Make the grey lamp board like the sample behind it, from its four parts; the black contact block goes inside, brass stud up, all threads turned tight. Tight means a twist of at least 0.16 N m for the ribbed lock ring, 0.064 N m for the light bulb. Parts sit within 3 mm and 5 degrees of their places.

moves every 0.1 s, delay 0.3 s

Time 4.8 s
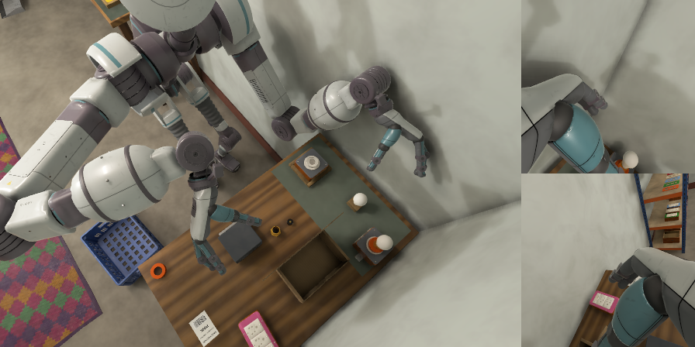C569 R486676273568562461438521425119t521486652i530630654m506630655e361648278 L598686328491560421400497509119t521513652i530370654m506370654e529754406

hold
B500499500
B499496501
B498493503
B498489505
B497485506
B496481507
B495478509
B495475510
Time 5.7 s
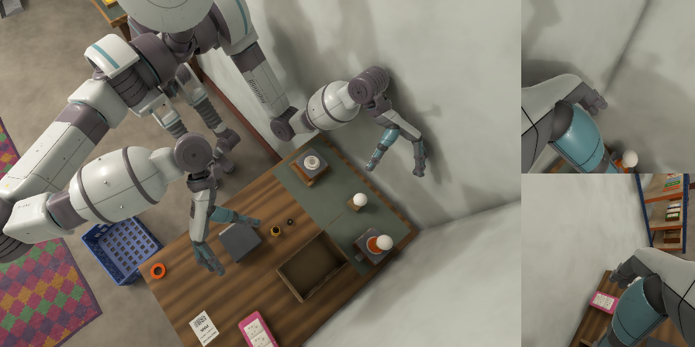C569 R485676272568562461438521424119t521486652i530630654m506630655e360648276 L597686328491560420400497508119t521513652i530370654m506370654e527754406

B495473511
B494470512
B493467513
B493465514
B493464514
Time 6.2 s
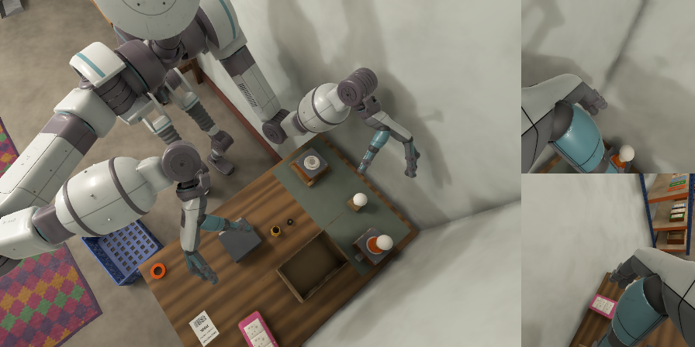C569 R480675267570562464441521422119t521486652i530630654m506630655e356647266 L591686327494560420400497505119t521513652i530370654m506370654e518754402

B492463514
B492462515
B492461516
B492460516
B492460516
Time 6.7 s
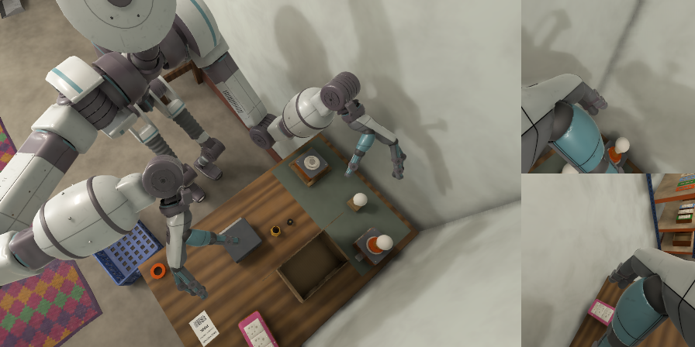C569 R473676259571562467445521419119t521486652i530630654m506630655e349647252 L581686324498560420400497500119t521513652i530370654m506370654e505754396

B493461515
B493462515
B493464514
B493465514
B493467513
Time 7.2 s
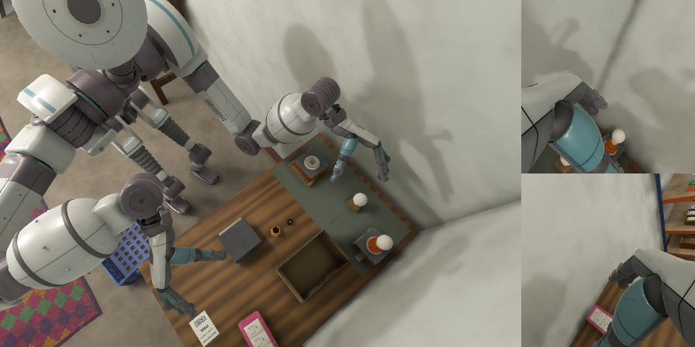C569 R466676250573562472450521416119t521486652i530630654m506630655e343647236 L570686321503560420400497494119t521513652i530370654m506370654e490754388

B493469513
B494471511
B495474510
B496477509
B496480508
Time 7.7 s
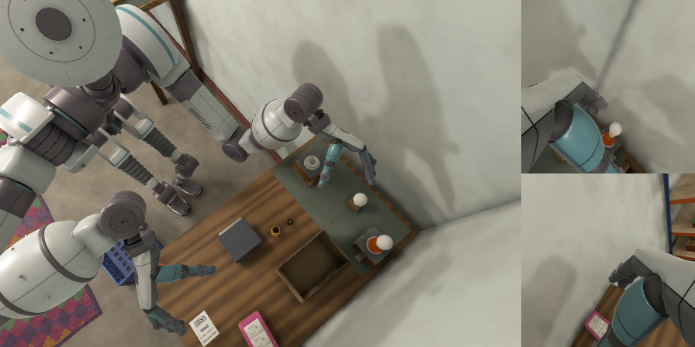C569 R461676241575562475454521414119t521486652i530630654m506630655e338648221 L560686318507560420401497489119t521513652i530370654m506370654e477754381

B496484507
B497488505
B498491503
B499494502
hold
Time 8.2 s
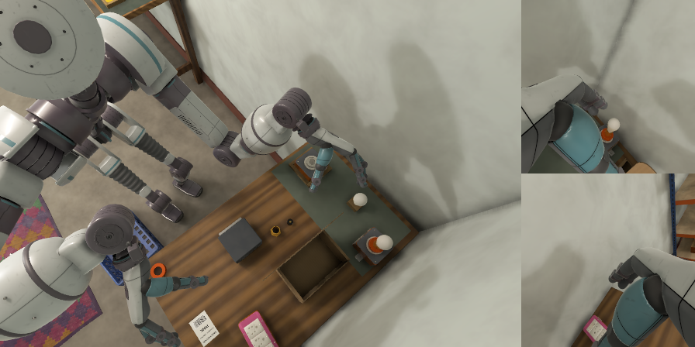C569 R458676236575562478457521412119t521486652i530630654m506630655e336648212 L555686316509560421401497486119t521513652i530370654m506370654e469754376

hold
hold
hold
hold
hold
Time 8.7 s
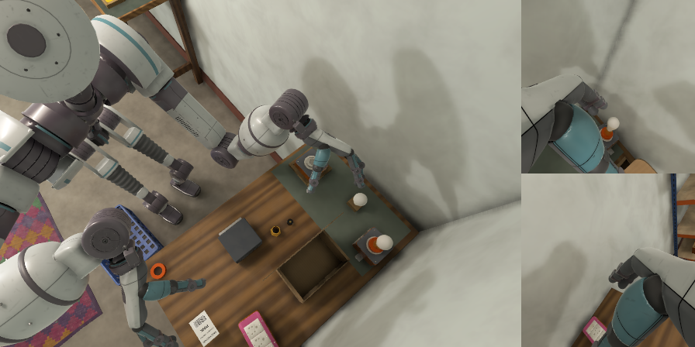C569 R457676234575562478458521412119t521486652i530630654m506630655e335648210 L553686315510560421401497485119t521513652i530370654m506370654e468754375

R500499500 L500499500
R500494500e502506498 L500494500e499495498
R500487500e504508498 L500486501e497487496
R499481500500500499500e503503498 L499479500500500499500e496480495
R499476500e503497499 L499475500e497476495
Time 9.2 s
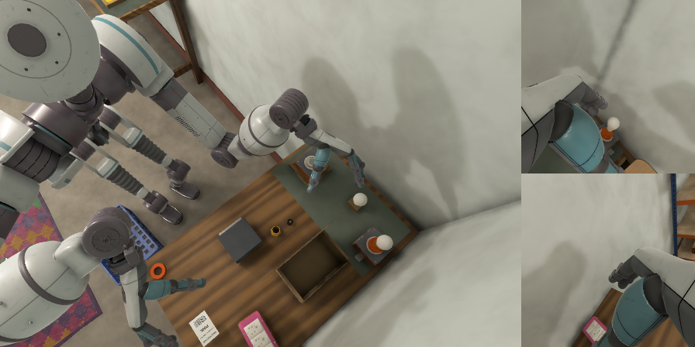C569 R457675234575562478458521412119t521486652i530630654m506630655e335647210 L553686315510560421401497485119t521513652i530370654m506370654e468754375

R499472501e504494500 L500472501e498473495
R499473501e503490501 L500471501499500500500e498472497
R500476500499500499500e501487502 L500475500e496474499
R500478500e500486502 L499477500e494475499
R499478500e500484503 L499477500500500499500e493475499
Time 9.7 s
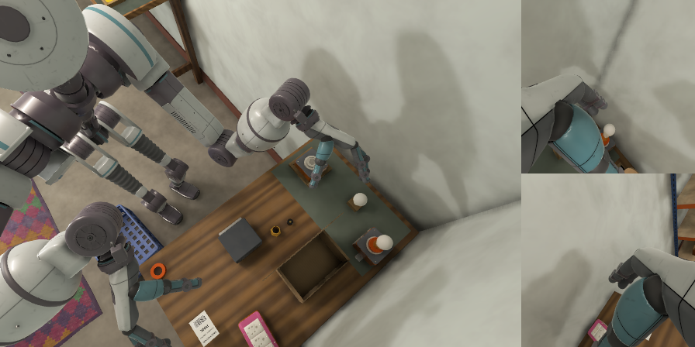C569 R457666235576561478458521412119t521486652i530630654m506630655e337648209 L553676315511560420401498485119t521513652i530370654m506370654e467742372

R499477500e499484503 L499477500e493474500
R499478500e499483504 L500478500e493474501
R500478501e498482504 L500477501e493473501
R500478501e498483505 L500478501e492474502
R500480500e497484505 L500481500e490475502
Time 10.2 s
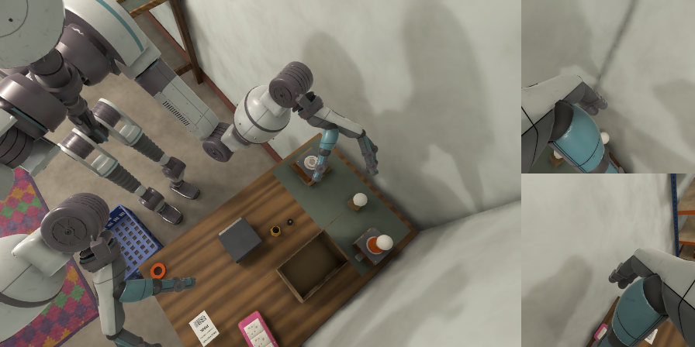C569 R456651235576561478458521412119t521486652i530630654m506630655e337640210 L553661315511559420401498485119t521513652i530370654m506370654e464728372

R499481499e496484506 L500482500e489475502
R500483500e496486507 L500484500e488475502
R501486500e497488508 L500487500e486476503
R502494499500500501500e496490509 L501495499501500501500e483479505
R502503498501500502500e498499506 L502505499501500502500e486488504
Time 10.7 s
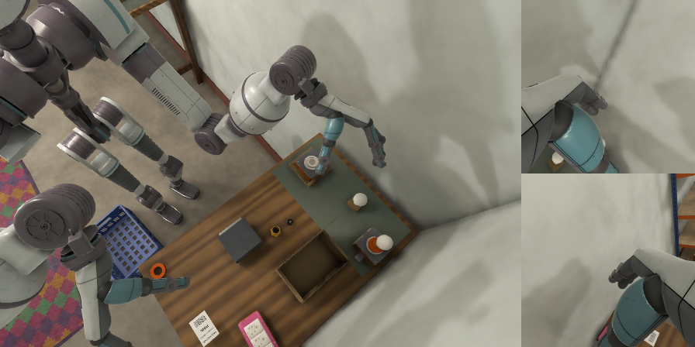C569 R456639235576561478458521412119t521486652i530630654m506630655e335631213 L553649316511559420401498485119t521513652i530370654m506370654e459714372

R502506499e501505503 L502508499e493497501
L501510499
R501497499 L501498499
hold
hold
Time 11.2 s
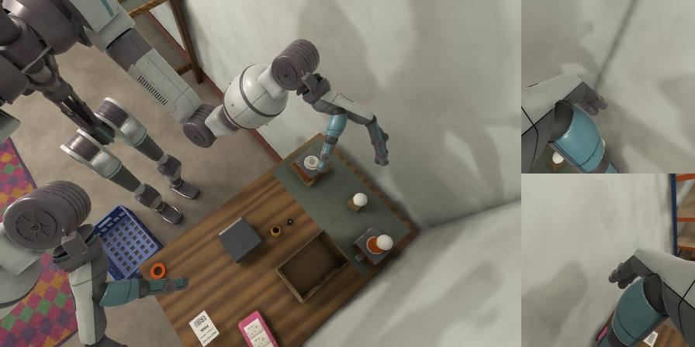C569 R457638235575563479458521412119t521486652i530630654m506630655e334628216 L553648315509560420401496486119t521514652i530370654m506370654e452706374

Lm500501500
Li497500500m500518500
Li494500500m500550485
Li493500499m502567457
Li494500499m503555442
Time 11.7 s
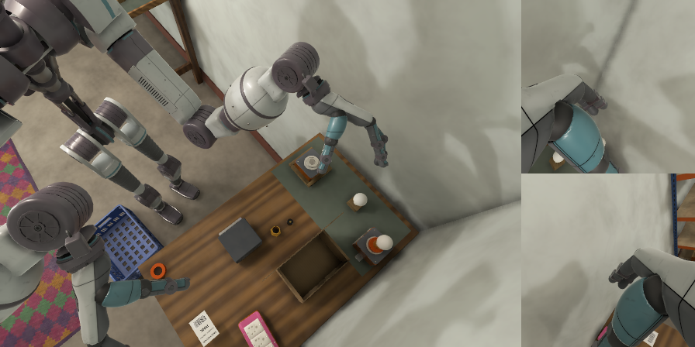C569 R457637235575562479458521412119t521486652i530630654m506630655e334628216 L553648315510560420401497485119t521514652i530370654m506370654e453706374

Lm503526455
Li499500500m501507478
Lm500501493
hold
hold
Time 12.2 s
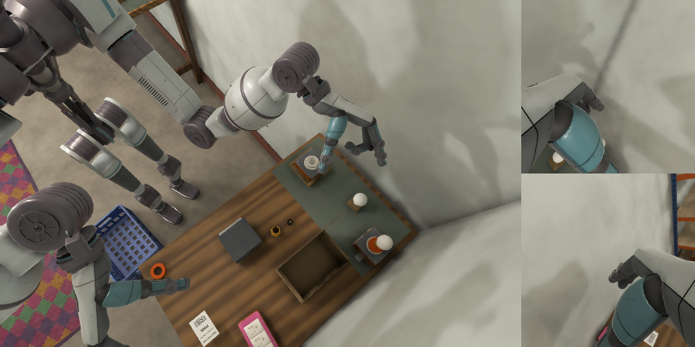C569 R457637234575562479458521412119t521486652i530630654m506630655e334628216 L553648315510560420401497485086t521514652i522371653m508444600e453706374

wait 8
L499501500i500503501
L497509501t500496501i500510502e500508512
L495521502501500500500t500493502i500513502e499518527
L491536503t500490501i500514501e496529545
L487547504t500489501i500511500e494534561
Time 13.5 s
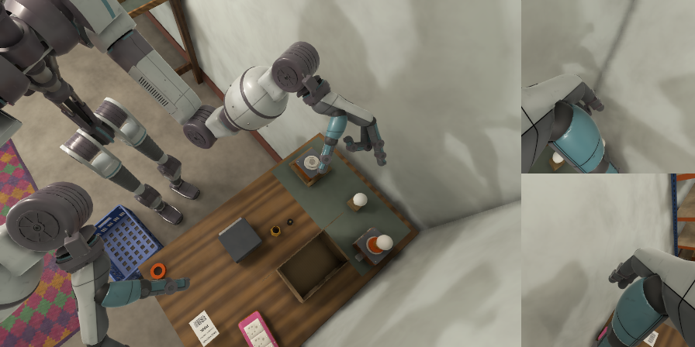C569 R457637234576562479458521412119t521486652i530630654m506630655e334628216 L553648315510560420401497485085t521514652i522371653m508445593e453706374

L485558506500500500500t500489500i500510500e492535576
L484562507500501499500t500490500i500510500e493529585
L483565507499502499500t500490500i500511500e485525574
L483566507499503500500t500490500i500511500e472525550
L484566508499504500500t500491500i500504500e464525534
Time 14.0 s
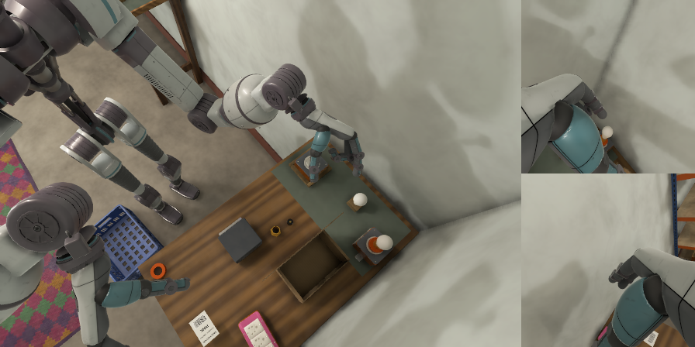C569 R457637234575562479458521412119t521486652i530630654m506630655e334628216 L548669317511561422401498484062t522500654i522391655m508445593e450720400

L485565509499505500500t500491500i500504500e463522530
L487566511499506500500t500491500e466518533
L488564513498507499500t500495500i501510499m500500499e470513535
L489564516498508499500t500501500i500501500m500501500e475509538
L489564515498508500500t499500500i499499500e480504538
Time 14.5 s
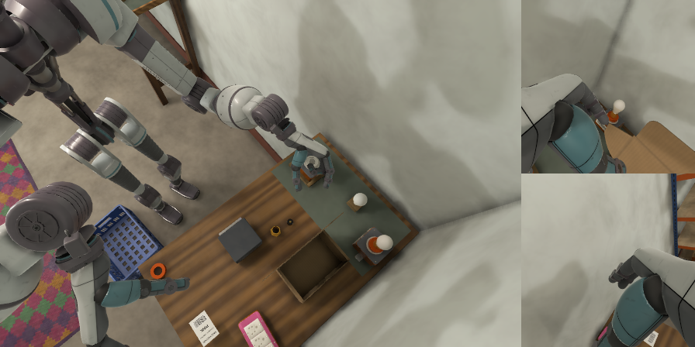C569 R457637234576562479458521412119t521486652i530630654m506630655e334628216 L539704321507561421401499490041t522486654i522403655m508445593e436734427

L490561509498508500500t500498499i499496500m500500501e487501531
L491556501499508500500
L492548491499506500500t500498500
L494537483
L496526478500501500500
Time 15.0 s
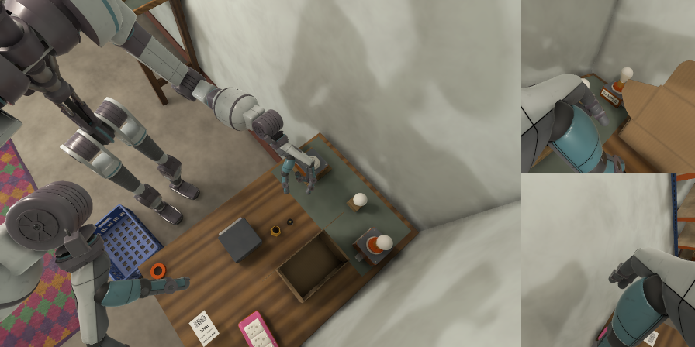C569 R457637235576562479458521412119t521486652i530630654m506630655e334628216 L533735327498559419400500503036t521482654i522406655m508446593e424738446

L496519478
L498513481
L498511486
L500505492
hold
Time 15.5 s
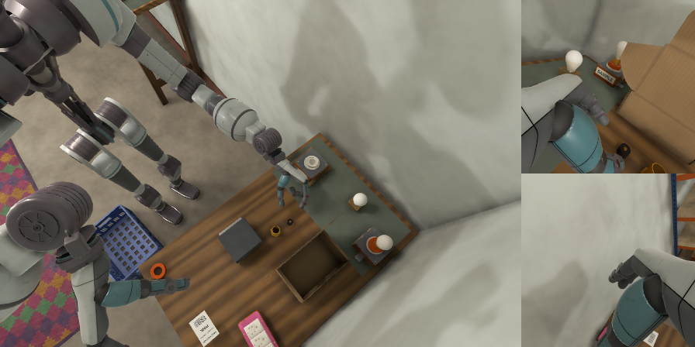C569 R457637234576562479458521412119t521486652i530630654m506630655e334628216 L530756319491558419401500511034t521479654i522405654m508446593e423739443

hold
hold
hold
L499504496500497500500t500498500i500501500
L498508491499494500500t500495500i500505500
L497510488499494500500e488505484
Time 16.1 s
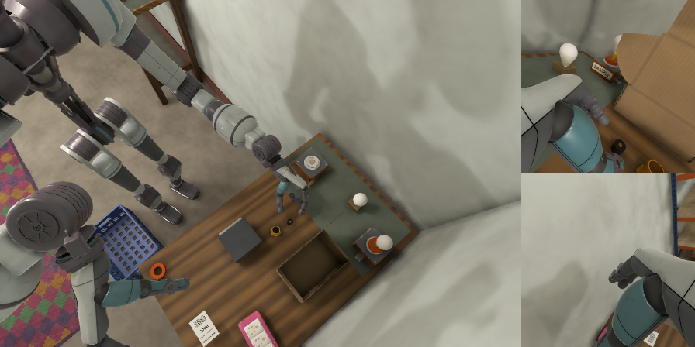C569 R457637235576562479458521412119t521486652i530630654m506630655e334628216 L529759315491558419401500510034t521479654i522405654m508446593e422739439

L499509487500496500500t500495500i500505500e498501492
L500508489500497500500t500496499i501504500e503499495
L499509490t500496499i501504500e503499496
L500505492t500496500i501504500e505499498
L500504493i500504500e506498499
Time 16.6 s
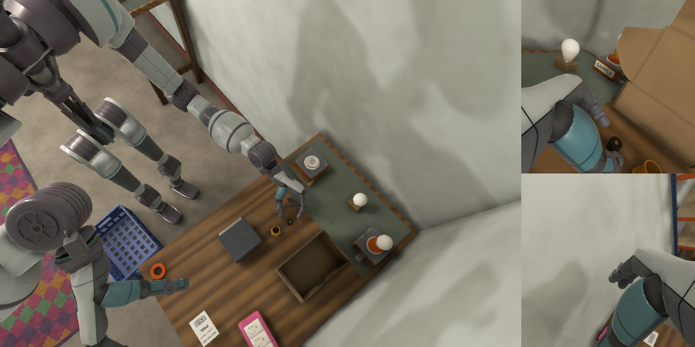C569 R457637234576562479458521412119t521486652i530630654m506630655e334628216 L529762311497557418400500504028t521475654i522409655m509446593e419741433

L500505496t500497500i500504500e503499500
L500500498t500496500i500504500e501499500
Lt499496500i500504500e500500501
Lt499496500i500504500
Lt499496500i500504500
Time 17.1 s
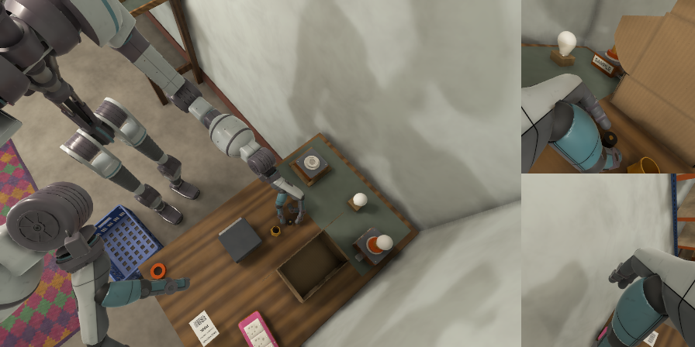C569 R457637234576562479458521412119t521486652i530630654m506630655e334628216 L529766306498557418400500502019t522470653i523415655m509446593e421740432

Lt500496500i500504500
L501498500t500496500i500504500
L500496500t500496500i500505500
L500492500t500498499i500502499m500500499
L500489500t501495498i501505498m500500497
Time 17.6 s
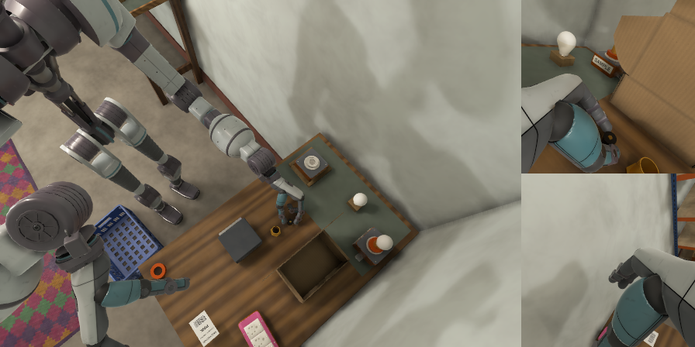C569 R457637235576562479458521412119t521486652i530630654m506630655e334628216 L529766306498557418400500502010t521464653i523421655m509446593e421740432

L500488500t501491497i501508497m500501496
L500488500m500501496
L500493500m500500496
Lm500500496
Lm500500496
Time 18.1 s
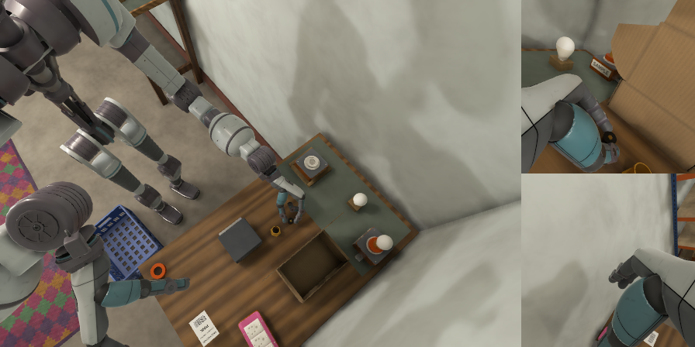C569 R457637235576562479458521412119t521486652i530630654m506630655e334628216 L529761306498557418400500502008t521462653i524423654m509446591e421740432

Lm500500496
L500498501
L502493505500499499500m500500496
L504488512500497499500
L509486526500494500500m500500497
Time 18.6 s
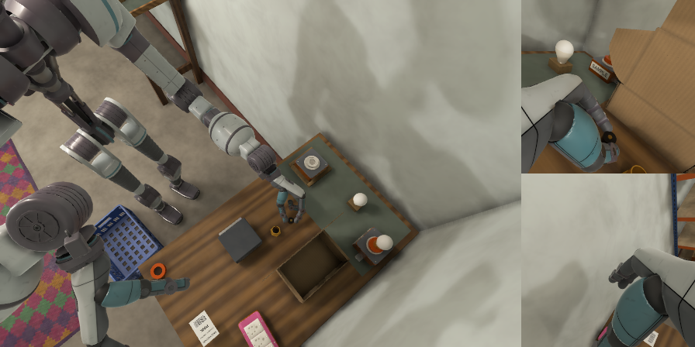C569 R457637234576562479458521412119t521486652i530630654m506630655e334628216 L529759306498557418400500502007t521462653i524423654m509446585e421740432

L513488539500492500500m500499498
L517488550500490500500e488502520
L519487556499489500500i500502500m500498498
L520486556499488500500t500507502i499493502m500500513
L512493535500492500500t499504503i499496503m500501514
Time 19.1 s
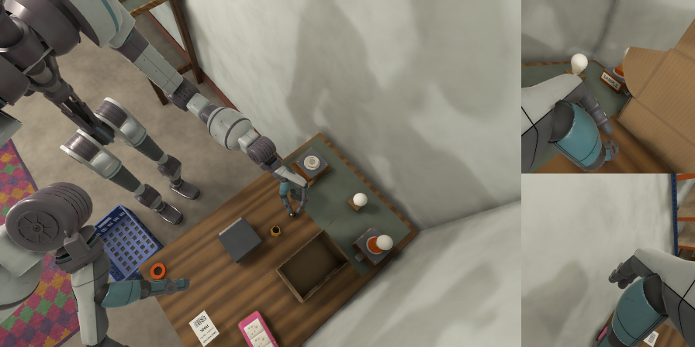C569 R457637234576562479458521412119t521486652i530630654m506630655e334628216 L533754317505557418400501494000t522456651i524428653m509446580e418741436

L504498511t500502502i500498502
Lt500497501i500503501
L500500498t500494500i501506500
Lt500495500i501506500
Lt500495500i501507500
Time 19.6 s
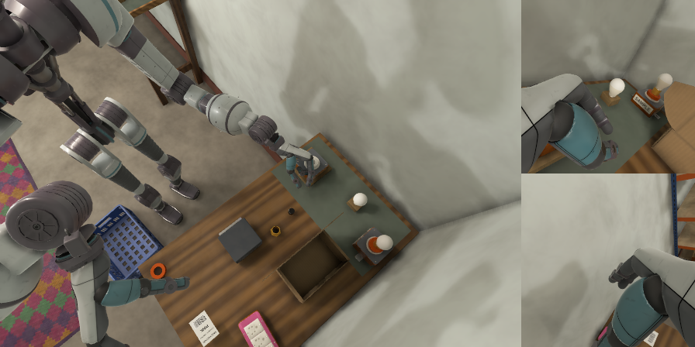C569 R457637235576562479458521412119t521486652i530630654m506630655e334628216 L541749338518556419402500479003t521459653i524425655m509446592e412742443

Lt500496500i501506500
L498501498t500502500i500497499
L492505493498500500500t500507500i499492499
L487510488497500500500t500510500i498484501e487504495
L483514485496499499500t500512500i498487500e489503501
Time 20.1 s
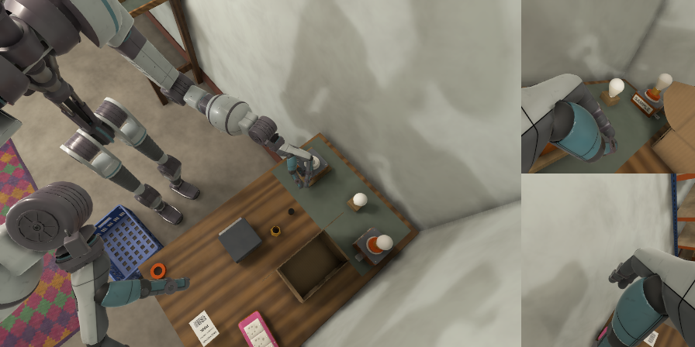C569 R457637235576562479458521412119t521486652i530630654m506630655e334628216 L541749338518556419402500479000t522452653i525433656m509446593e412742442

L483516483495499499500t500512500i498489500e488503500
L483520484495500499500t500512500i499491499e487503499
L485519485495500499500t500511500i499491500e490502500
L487517487495500499500t500507500e490502498
L490513490496500499500e489503494
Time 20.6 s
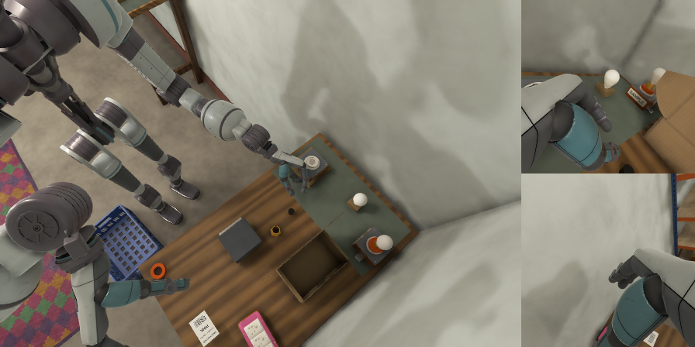C569 R457637234576562479458521412119t521486652i530630654m506630655e334628216 L535753332519553417402500478010t522463653i523419655m509446593e407744441

L494507495e493502496
Le498501499
hold
hold
L502503494t500496500i500504500
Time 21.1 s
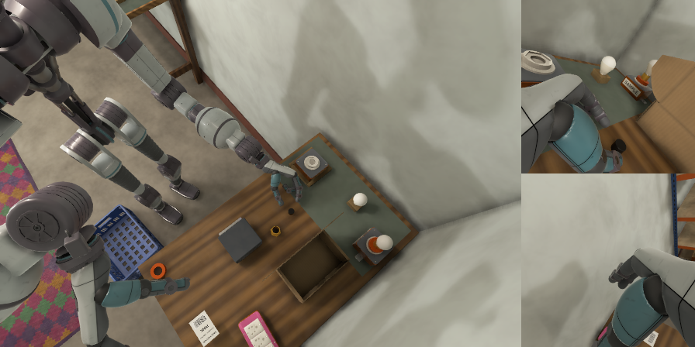C569 R457637234576562479458521412119t521486652i530630654m506630655e334628216 L528762325520545413402500478027t521475653i522410655m509446593e402745439

L503506488t500493500i500506500
L504508484500499501500
L504509484t500495500i501506500
L504508486t500496500i501506500
L503506490t500496500i501506500
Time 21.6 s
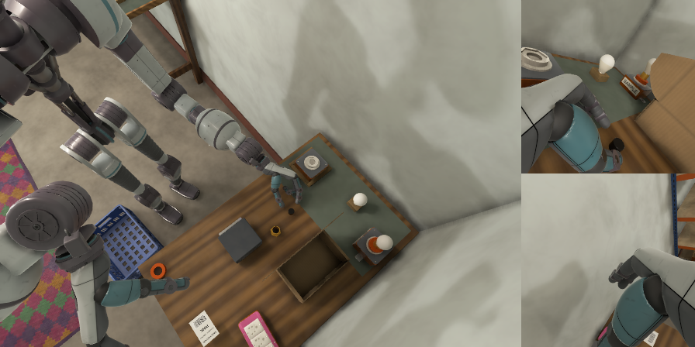C569 R457637235576562479458521412119t521486652i530630654m506630655e334628216 L528762324519545413402500478025t521473653i522411655m509446593e403745437

L501503495t500496500i501506500
Lt500495500i501506500
Lt500495500i501506500
Lt500499499i500502499
Lt500495498i500505498m500500498
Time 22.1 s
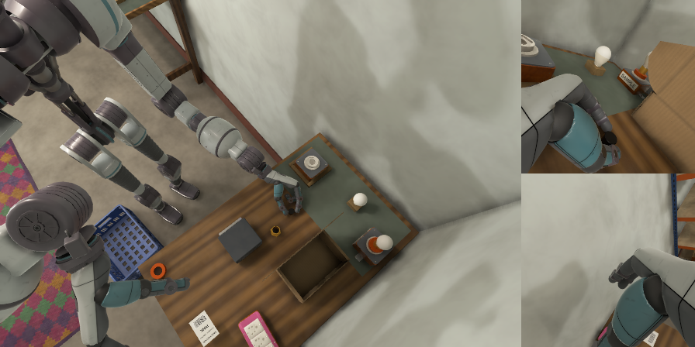C569 R457637234576562479458521412119t521486652i530630654m506630655e334628216 L530766316520545413403499477011t522465653i524421655m509446593e403745430

Lt501492497i501508497m500501496
L500499500t501490498i501509498
L500496500m500500496
L500492500m500500496
L500489500m500500496
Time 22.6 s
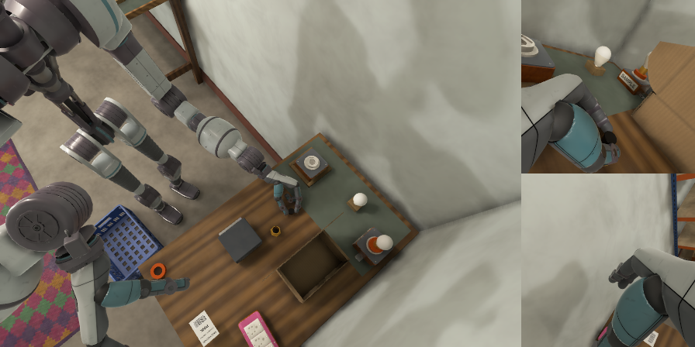C569 R457637234576562479458521412119t521486652i530630654m506630655e334628216 L530766317520545413403499477008t521464653i524424655m509446591e403745429

L500488500m500500496
L500489500e504499504
L500493500m500500496e504499504
L500497500e502499502
Lm500500496
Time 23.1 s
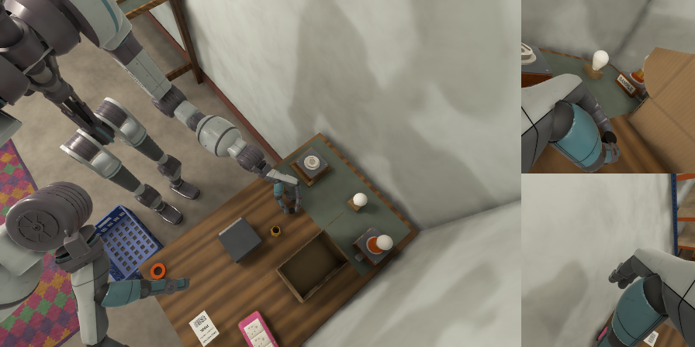C569 R457637235576562479458521412119t521486652i530630654m506630655e334628216 L530762317520545413403499477008t522463653i524424655m509446585e403745430

hold
L500500500500501499500
L498496501502502494500m500498499
L496491503504502488500
L493492505506504481500
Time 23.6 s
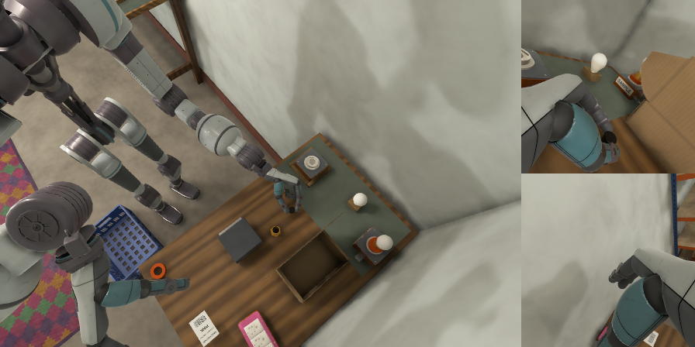C569 R457637235576562479458521412119t521486652i530630654m506630655e334628216 L530760317520545413403499477008t522463653i524424655m509446580e404745431

L491494506507506476500
L490496507508507473500
L490498506509507473500
L490499506510507474500
L491499506510507474500
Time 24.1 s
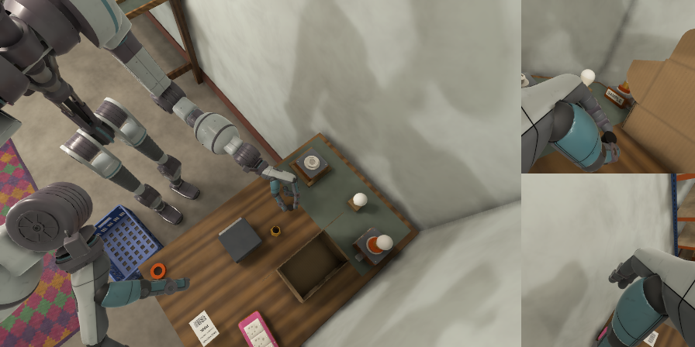C569 R457637234576562479458521412119t521486652i530630654m506630655e334628216 L528757318525547415404522483009t522463653i524424655m509444579e401745435

L491500506511508475500
L491500506511508475500
L491499506511509475500
L491501506512509475500
L492500506512509476500
